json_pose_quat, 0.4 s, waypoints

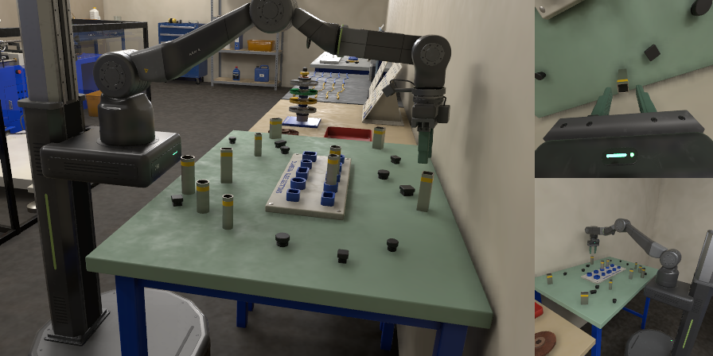R 831 -102 130, 8 -2 -100, 27 96 0, 43. Base. Camera 664 -1194 431, -16 93 -33, 98 18 3
{"arm": {"position": [0.831, -0.102, 0.130], "rotation": [0.042, 0.137, 0.990, -0.004], "gripper": 0.043}, "base": [0.000, 0.000, 0.000]}

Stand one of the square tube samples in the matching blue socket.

{"arm": {"position": [0.843, -0.107, 0.117], "rotation": [0.048, 0.128, 0.991, -0.006]}}
